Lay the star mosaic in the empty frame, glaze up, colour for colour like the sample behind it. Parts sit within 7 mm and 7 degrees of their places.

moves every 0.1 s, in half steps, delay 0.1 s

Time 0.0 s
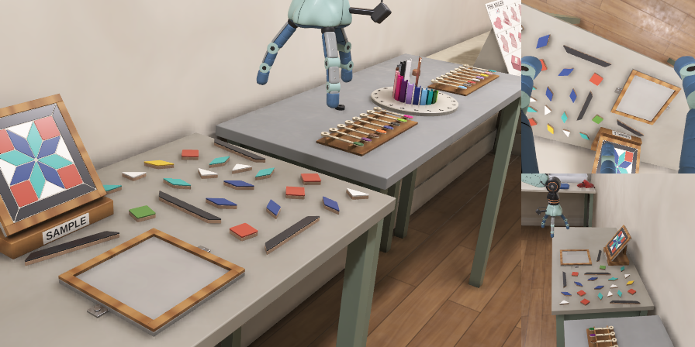C524 R526576498501600500430500428142t500418647i571541647m429541647e589496439

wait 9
R501500502t500501500i499500500m501500500
R504502511t500512500i490494500m510494500
R510506526500502500500
R521512552t500511500i491495500m509495500
R532516574500504500500t500507499i491495499m509495499
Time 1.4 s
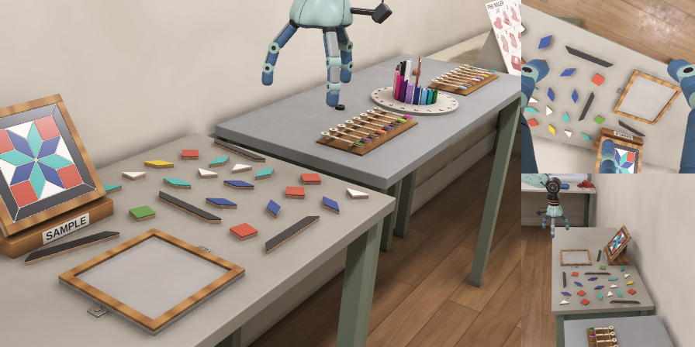C524 R529577504501600500430500429124t500430647i561535647m439535647e588497442

R537520589t500506500i491495500m509495500
R540520596502504499500t500505500i491495500m509495500
R541522598502506499500t500506500i490494500m510494500
R541522598503506501500t500507500i490494500m510494500
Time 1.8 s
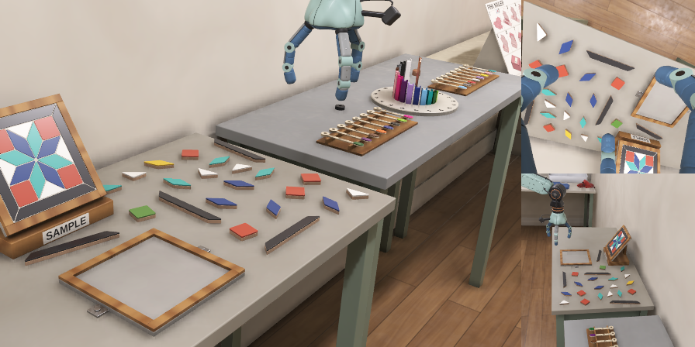C524 R536581521501600499427500431107t500436647i552530647m448530647e585502454

R539522599503504501500t500508500i490494500m510494500
R540520596502504499500t500508500i490494499m510494499
R541522598500506500500t500508500i490494495m510494495
R541522598500506500500t500508500i490494491m510494491
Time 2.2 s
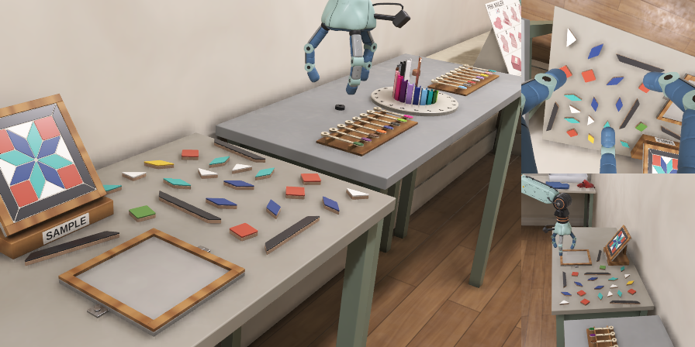C524 R546586545500600499424500434078t500447647i538522646m462522646e584511469

R539520592502504499500t500508500i489494487m511494487
R533518582502504499500t500511495i490494490m510494490
R524514559t500512491i492496494m508496494
R515508535503502501500t500512489i497498498m503498498
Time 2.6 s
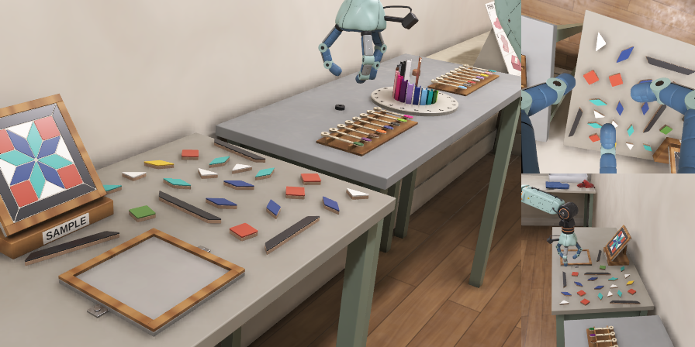C524 R552590562500600499423500437054t500457645i527515634m473515634e584524482

R506502515t500513490i498499499m502499499
hold
R498500501t500504502i494497498m506497498
R500500500t500493505i499499500m501499500
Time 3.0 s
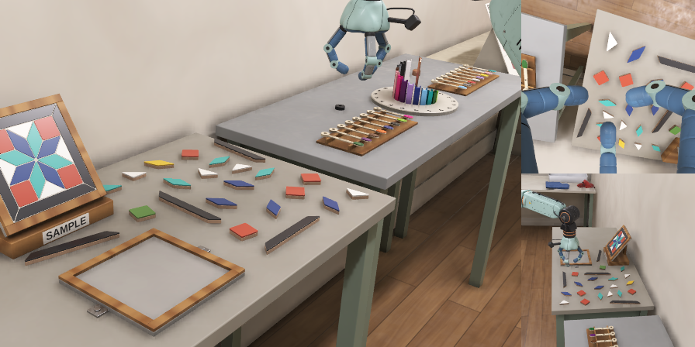C524 R553591565500600500422500437039t500472634i523514632m477514632e585525484

Rt500498500
Rt500501496i502501501m498501501
Rt500505496
B506498502
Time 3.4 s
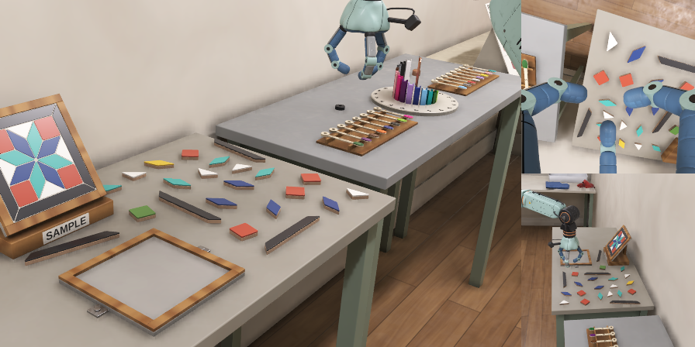C524 R553591565500600500422500437039t500470634i523513632m477513632e585525483

Rt500503499 B517496505
B529493509
B540490512
B549487515
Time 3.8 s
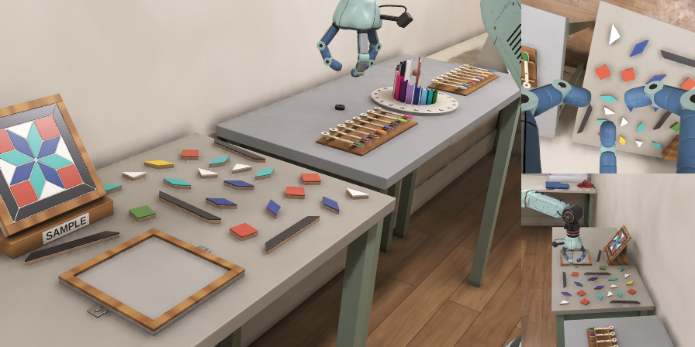C524 R544590573500600500424500435038t500473633i523513632m477513632e577525493

B556485517
B560485518
B562485519
B562485519
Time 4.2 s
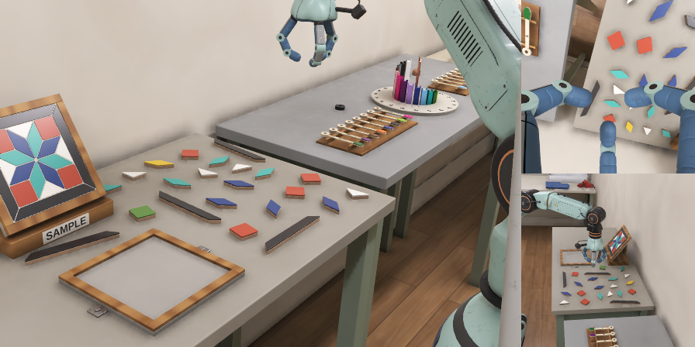C524 R521591592500600500427500431038t500473633i523513632m477513632e559525513

B558485518
B553486517
B546488515
B536491511
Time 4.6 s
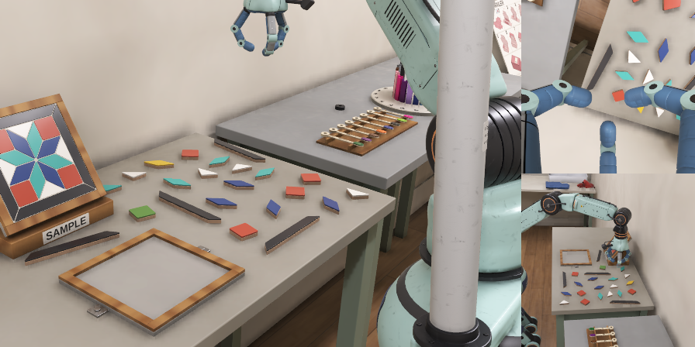C524 R502591607500600500431500428038t500473633i523513632m477513632e541525532

B526494508
B514496504
hold
hold
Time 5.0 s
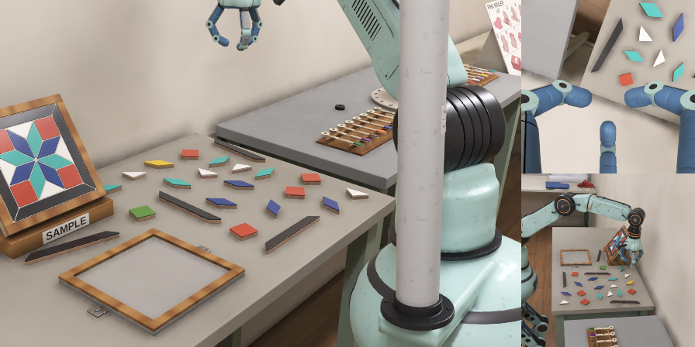C524 R492591614500600500432500426038t500473633i523513632m477513632e536525537

hold
hold
hold
hold
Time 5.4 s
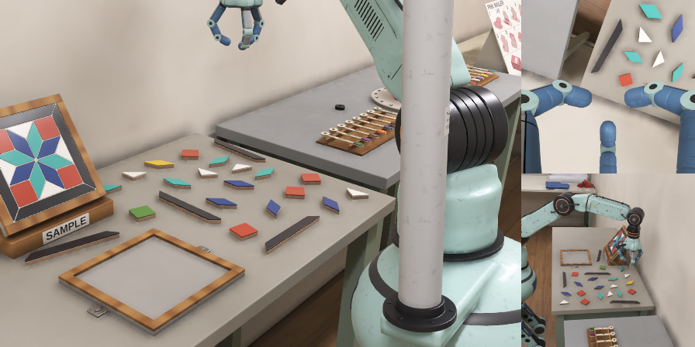C524 R493591613500600500432500427038t500473633i523513632m477513632e536525537

hold
hold
R500508500e500508500
R502522499e500524500
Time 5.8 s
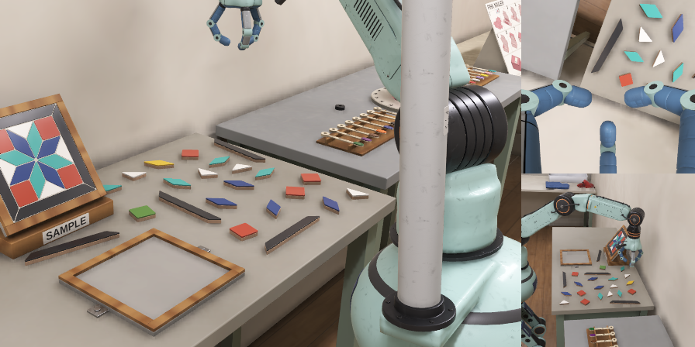C524 R493591613500600500432500427038t500473633i523513632m477513632e536525537

R503534497e500544500
R501540497500500500500e500558500
R500546500e501560502
R499552503e501554502
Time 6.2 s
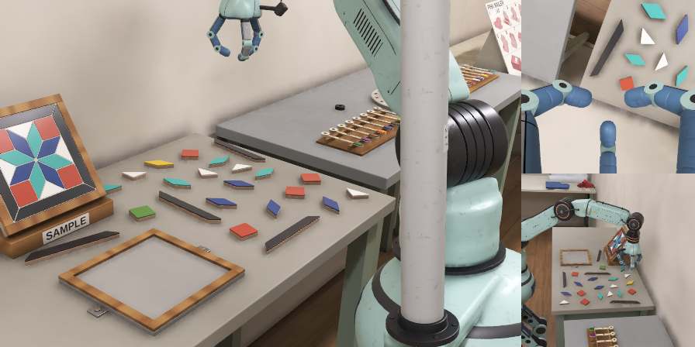C524 R493601613500600500432500426038t500473633i523513632m477513632e536536537

R499546503e500548500
R500540500e500546500
R500536500e500546500
R500538500e500544500
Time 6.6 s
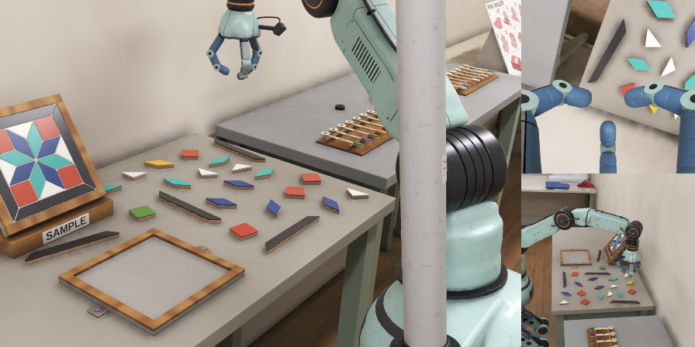C524 R493609613500600500432500427038t500473633i523513632m477513632e536547537

R498540501e500542500
R498538501e500540500
R500538500e500540500
R500538500e500540500
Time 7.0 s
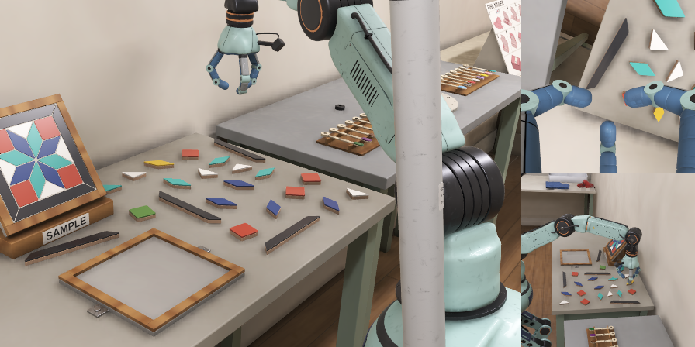C524 R493618613500600500432500427038t500473633i523513632m477513632e536556537

R500544500e498540501
R498540501e497538499
R498540501e497536499
R500534500e499534498
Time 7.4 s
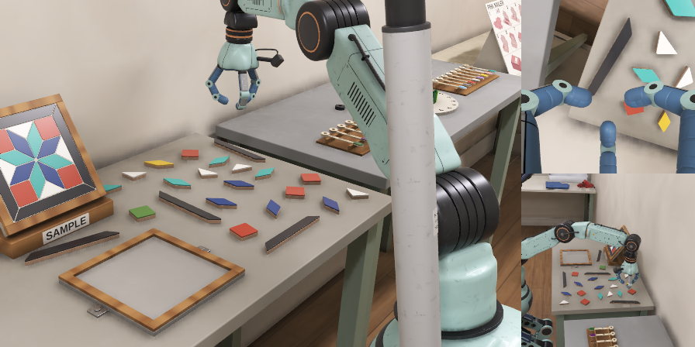C524 R493627613500600500432500427038t500473633i523513632m477513632e536565537

R502522499e499532498
hold
hold
hold
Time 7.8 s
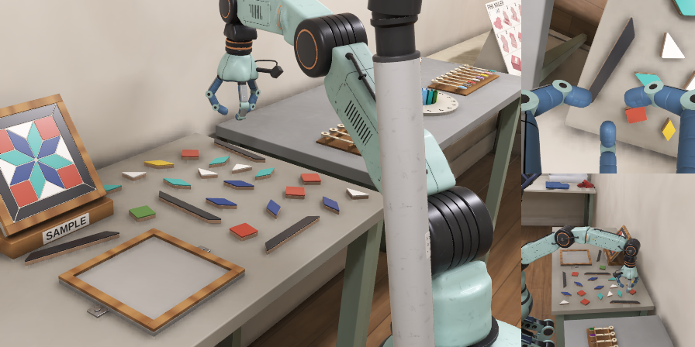C524 R493630613500600500432500427038t500473633i523513632m477513632e536568537

hold
hold
R500512500
R498524501
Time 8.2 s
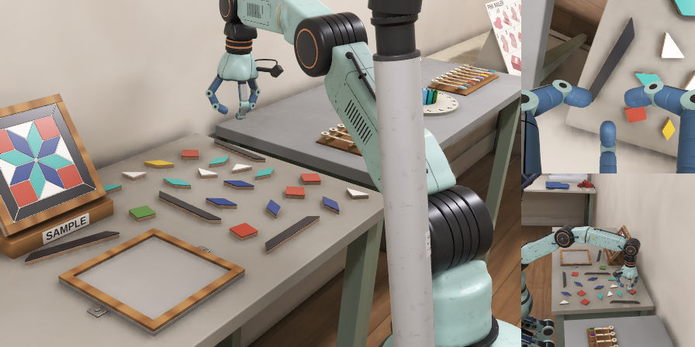C524 R493631613500600500432500427038t500473633i523513632m477513632e536568537

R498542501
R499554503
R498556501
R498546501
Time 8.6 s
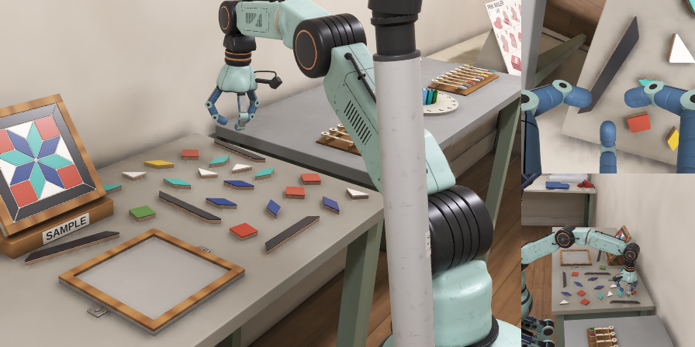C524 R493642613500600500432500427038t500473633i523513632m477513632e535570538

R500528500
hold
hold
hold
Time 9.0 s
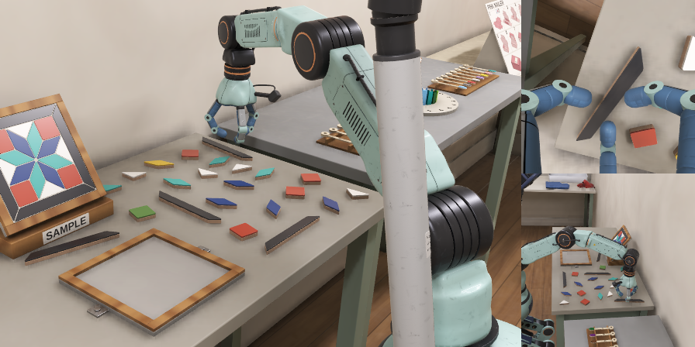C524 R493645613500600500432500426038t500473633i523513632m477513632e535570538

R493502503
R484502504
R470500507
R465502509
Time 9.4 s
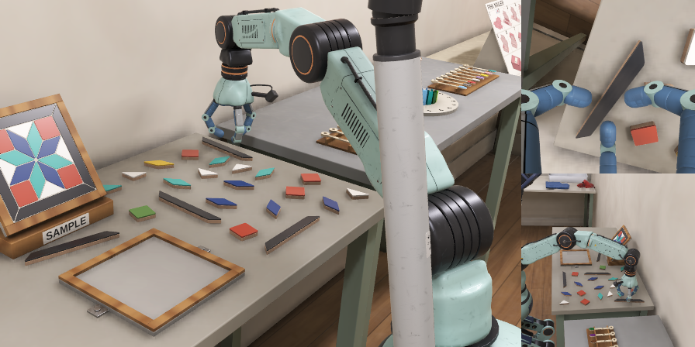C524 R489645614500600500432500426038t500473633i523513632m477513632e533573539

R469518509
R479534506
R489540504
R496538501
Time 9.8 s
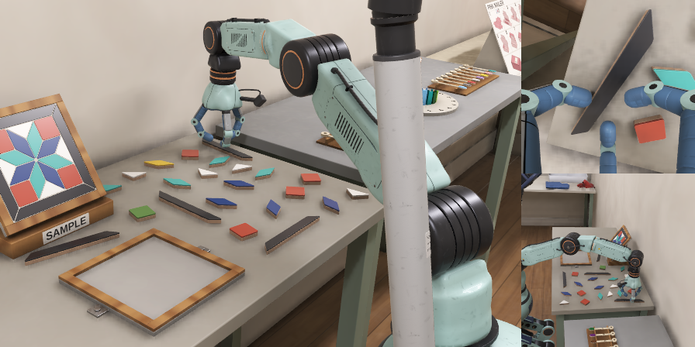C524 R484651615500600500432500426038t500473633i523513632m477513632e530580542

R500522500
hold
hold
Rt500506500i495497500m505497500
Rt500501500i499499500m501499500
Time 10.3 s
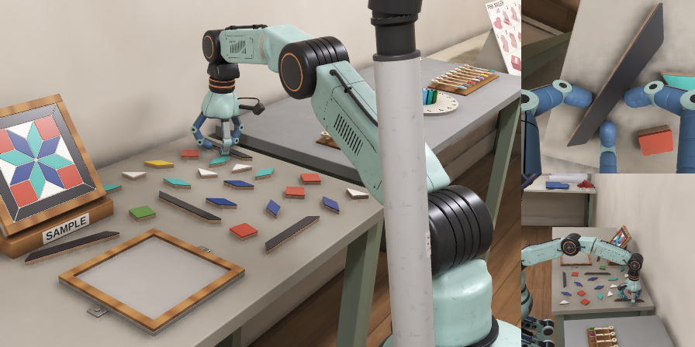C524 R484654615500600500432500426036t500474633i523513633m477513633e530580542

Rt500502499i496498498m504498498
Rt500503500i496498500m504498500
R500502500
Ri497498501m503498501
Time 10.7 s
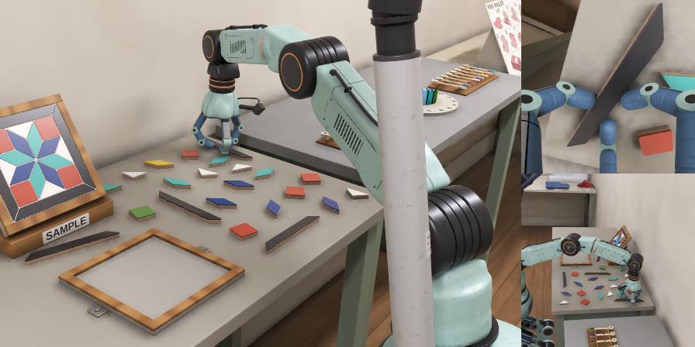C524 R484654615500600500432500426027t500478633i518511632m482511632e530580542

Rt500498500i496498500m499500500
Rt500500499i499499499m501499499
Rt500503498i497498497m504497497
Rt500505497i495496496m507496496
Rt500505498
Rt500505498m504497498
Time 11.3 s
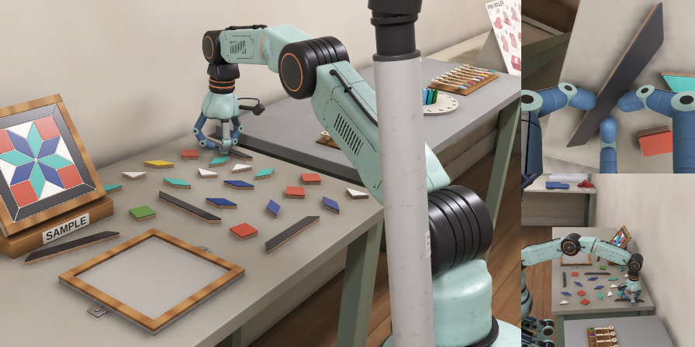C524 R484654615500600500432500426022t500478632i515509631m486510631e530580542

R500498500
R500490500
R499482498t500505498m501496499
R497470486500496500500
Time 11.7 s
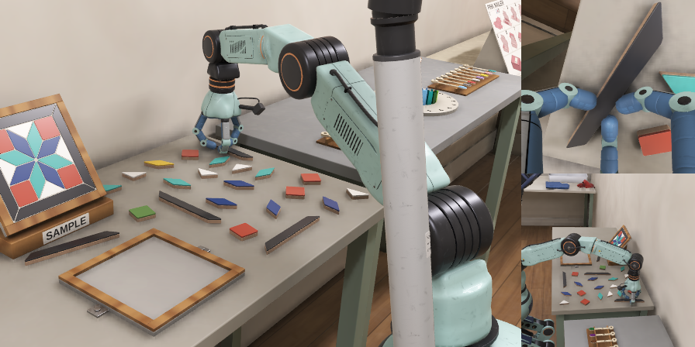C524 R484653615500600500432500426021t500479632i514510631m486510631e530580542

R493462469500488500500
R483458438500478500500i497497498m503497498
R475466411500468500500
R472480395500462500500
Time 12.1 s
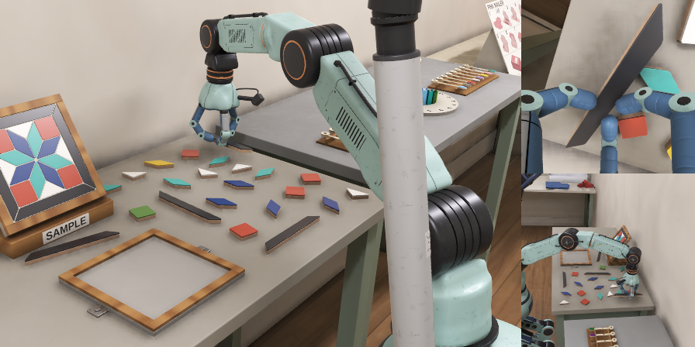C524 R482645606500600500442500419020t500479632i513510631m487510631e530567532

R471492387500458500500
R469500383500456500500
R469500381500456500500
R469500383499458498500
